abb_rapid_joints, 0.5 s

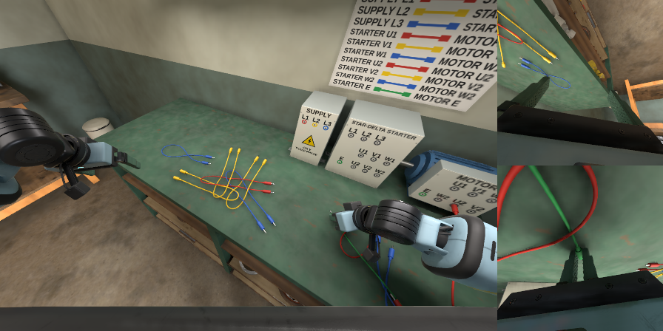R joints 51 66 -51 130 38 -68 50, 437 -288 835, 49 9 -87, -19 98 0, 11. L joints 78 71 -46 123 60 -88 57, 498 380 1008, 49 10 -86, -21 98 0, 110. Torso joints 435. Base. Head 0 46. Camera 178 0 1347, 70 0 -72, 0 -100 0
T_ROB_R: MoveAbsJ [50.6,66.2,-50.8,130.1,38.1,-68.0,49.7], vmax, fine, tool0;
T_ROB_R: g_MoveTo 10.7;
T_ROB_L: MoveAbsJ [78.1,70.7,-45.8,123.4,60.5,-88.5,57.1], vmax, fine, tool0;
T_ROB_L: g_MoveTo 110.0;
Set_torso [435.2];
Set_base [0.0,0.0,0.0];
Set_head [0.0,45.9];

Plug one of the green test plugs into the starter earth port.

T_ROB_R: MoveAbsJ [54.1,63.0,-50.1,127.5,40.5,-71.1,47.9], vmax, fine, tool0;
T_ROB_R: g_MoveTo 0.0;
T_ROB_L: MoveAbsJ [78.1,70.7,-45.8,123.4,60.5,-88.4,57.0], vmax, fine, tool0;
Set_base [0.0,-0.1,0.0];
